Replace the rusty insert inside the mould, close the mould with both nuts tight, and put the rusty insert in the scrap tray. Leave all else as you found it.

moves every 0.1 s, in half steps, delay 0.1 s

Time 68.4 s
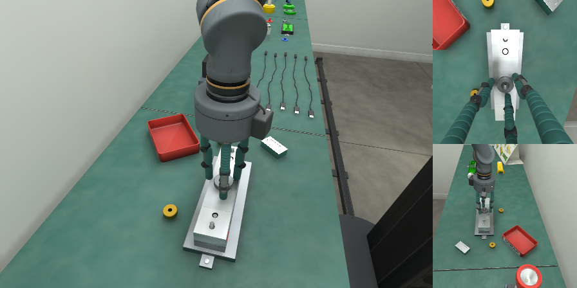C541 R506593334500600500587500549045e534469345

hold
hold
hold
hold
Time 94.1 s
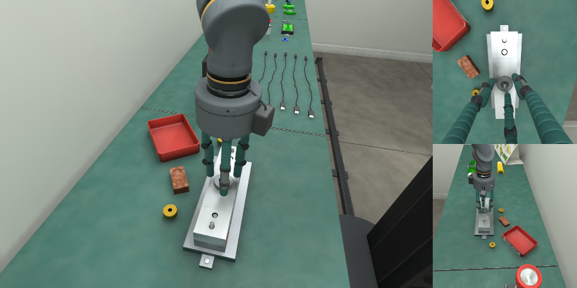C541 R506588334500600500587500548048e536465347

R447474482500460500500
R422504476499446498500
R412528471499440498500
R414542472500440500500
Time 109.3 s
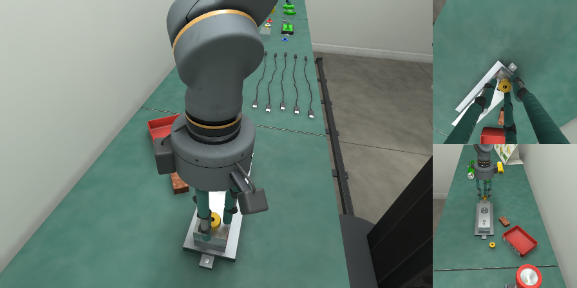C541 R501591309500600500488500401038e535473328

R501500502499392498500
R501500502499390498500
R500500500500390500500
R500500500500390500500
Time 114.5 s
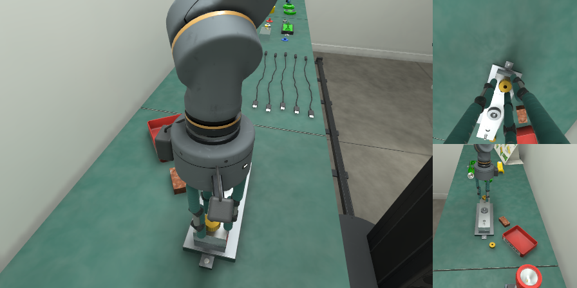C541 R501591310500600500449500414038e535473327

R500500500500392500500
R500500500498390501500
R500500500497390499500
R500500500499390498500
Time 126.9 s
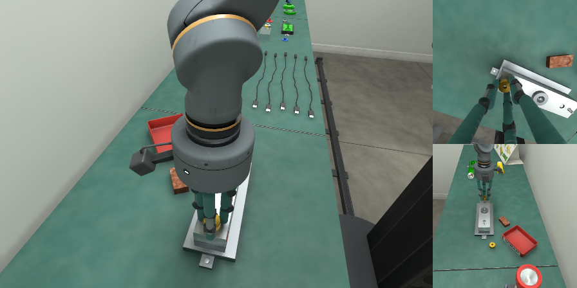C541 R501592310500600500425500566028e535473325

hold
hold
R500500500500526500500
R500500500500544500500
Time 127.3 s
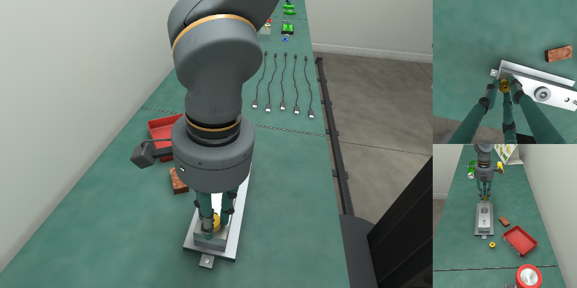C541 R501592310500600500433500574028e535473325

R500500500500534500500
hold
R500500500500508500500
hold
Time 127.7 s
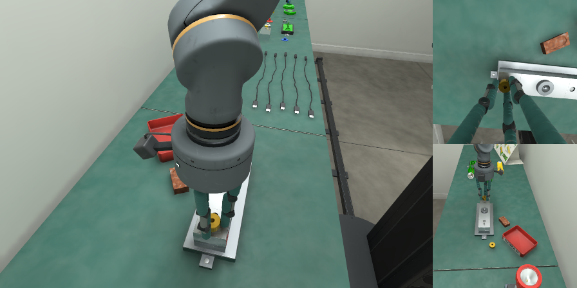C541 R501592310500600500443500582028e535473325

hold
R500500500500504500510
hold
hold
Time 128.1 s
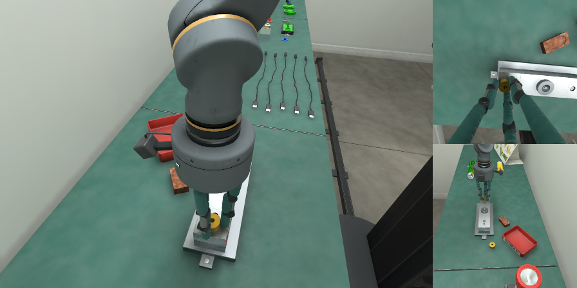C541 R501592309500600500444500583032e535473324

hold
hold
hold
R500472500500500500508
R500446506500494500500
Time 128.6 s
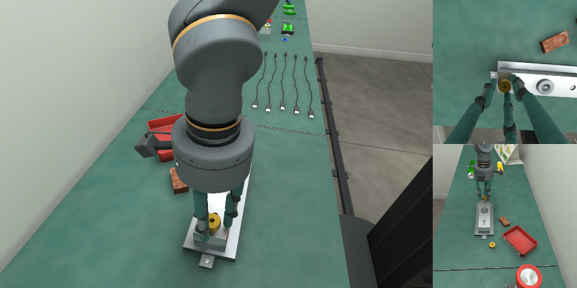C541 R501592310500600500445500584038e536471325

R503452533499458498500
R508476565499418498500
R507490582499398498500
R508494584499394498500
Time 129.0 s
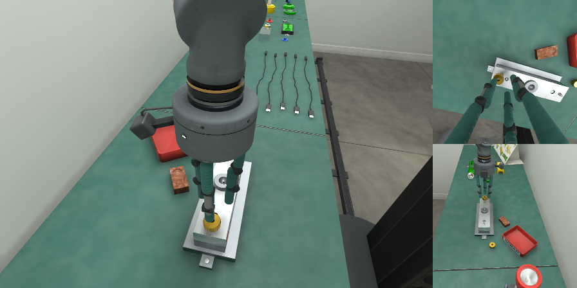C541 R502583319500600500416500555038e536463334

R509496582500394500500
R507498582500394500500
R508502584499396498500
R508504584499394498500
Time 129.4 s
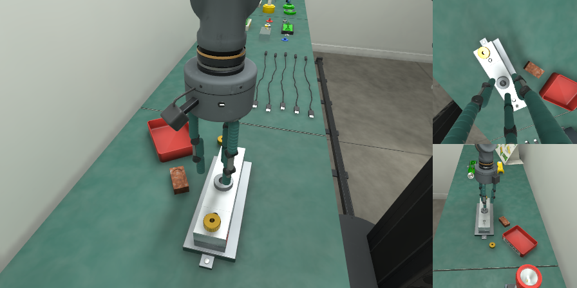C541 R503582337500600500402500479046e536460348

R510506583500394500500
R507506582500396500500
R508510584499394498500
R510512583499394498500
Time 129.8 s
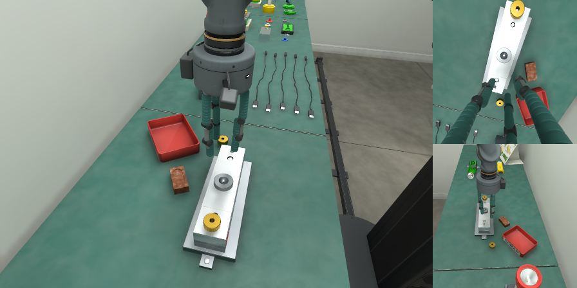C541 R505584355500600500446500416046e535460362

R509516582500394500500
R506520580500394500500
R507530576499394498500
R505538570499398498500
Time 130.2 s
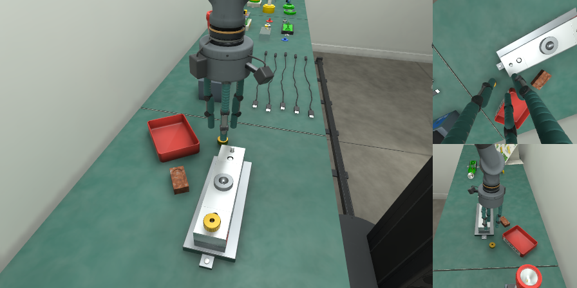C541 R507588373500600500522500402046e534463376

R506546553500416500500
R503546533499440503500
R502532512500468500500
R499514503
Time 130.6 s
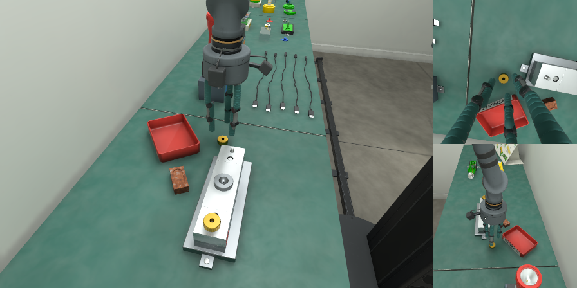C541 R508597383500600500570500429046e532471383

R500504500500498500500
hold
R501500502
hold
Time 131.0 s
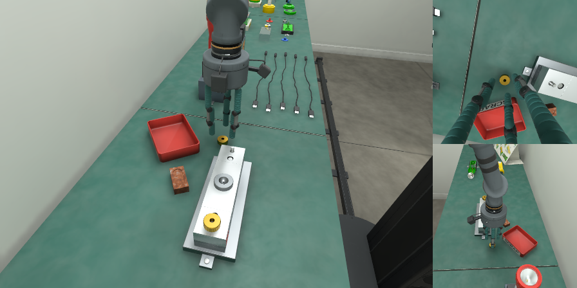C541 R508598383500600500572500430046e532471383

hold
R500524500500500500496
R500546500
R500548500
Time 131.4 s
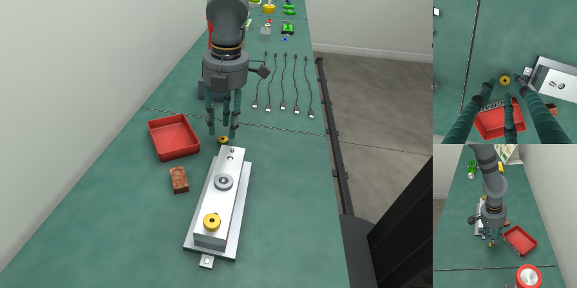C541 R508602383501600500572499430044e531475383

R498534501
R500516500
R502504499
hold
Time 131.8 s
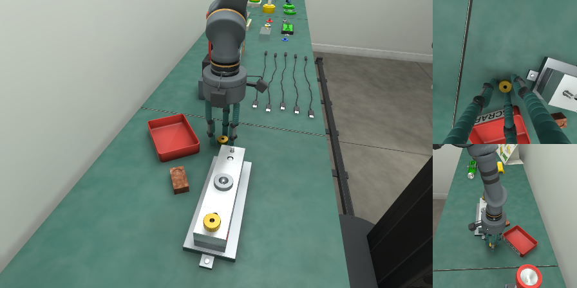C541 R508608383500600500572499430042e529479383

R500500500500500500478
hold
hold
hold
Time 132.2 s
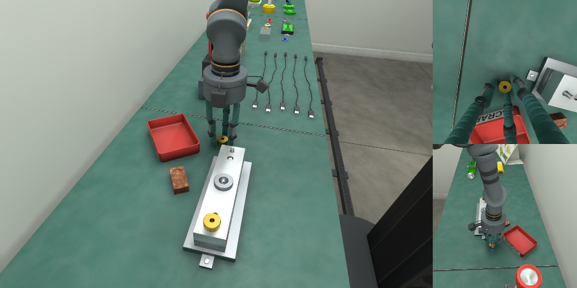C541 R508608383500600500572499430031e529479383

hold
hold
hold
hold
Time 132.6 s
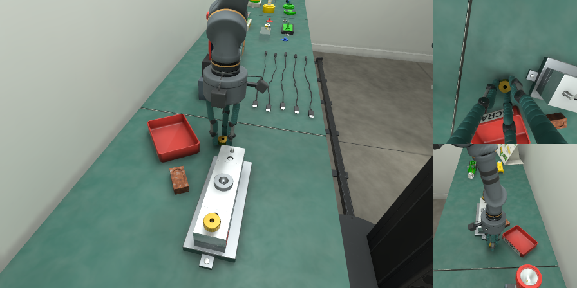C541 R508608383500600500572499430029e529479383

hold
hold
R501476491500458500500
R502452480500416500500
R507444470500398500500
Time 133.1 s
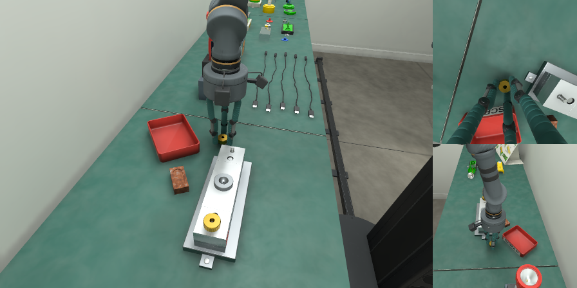C541 R508603381500600500589500455029e531475382

R507448466500396500500
R506450462500394500500
R507452459499394498500
R509452459499394498500
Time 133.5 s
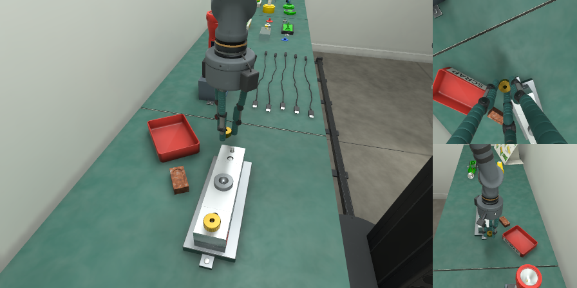C541 R509592373500600500595500532029e536465376

R507452458499394498500
R508454457499394498500
R508458455498398501500
R508464457498408501500
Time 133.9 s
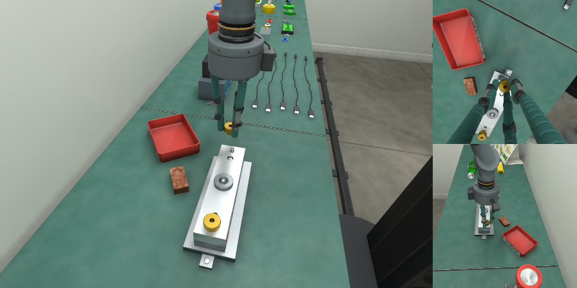C541 R511582363500600500544500590029e541458370

R508474463499426498500
R502490476499456498500
R499502492
R500506500
